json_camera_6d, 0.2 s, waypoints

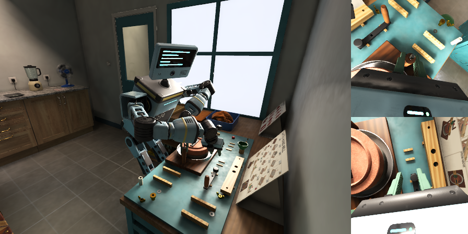R 231 207 920, 33 71 63, 84 9 -54, 38. L 52 195 945, -3 93 -37, -100 -2 3, 22. Base. Camera 651, 1 -94 -35
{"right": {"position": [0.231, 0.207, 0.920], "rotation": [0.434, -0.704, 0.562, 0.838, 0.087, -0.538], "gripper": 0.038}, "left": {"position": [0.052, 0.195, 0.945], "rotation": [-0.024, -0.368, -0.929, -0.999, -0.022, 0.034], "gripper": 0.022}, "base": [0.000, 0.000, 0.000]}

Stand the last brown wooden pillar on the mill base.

{"right": {"position": [0.231, 0.207, 0.920], "rotation": [0.434, -0.704, 0.562, 0.838, 0.088, -0.538], "gripper": 0.038}, "left": {"position": [0.052, 0.203, 0.948], "rotation": [-0.024, -0.367, -0.930, -0.999, -0.022, 0.034], "gripper": 0.000}, "base": [0.000, 0.000, 0.000]}
